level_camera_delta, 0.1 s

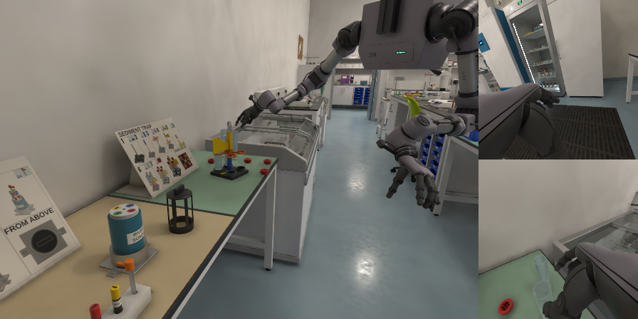R 5 281 1610, -53 82 -23, -33 5 94, 37, tips 15 11 124, 24 82 126, 5 44 74, -11 40 66, -27 38 59. L 495 353 765, -34 89 -31, -28 21 93, 96, tips 15 12 123, 26 -105 124, 5 -106 125, -16 -106 122, -40 -102 103. Base. Camera 1284, 0 29 96, 100 0 0

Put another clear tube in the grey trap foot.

R493512497500500501499t500501500i500499500m500500500r500500500l500500500 L500500500 B500500500
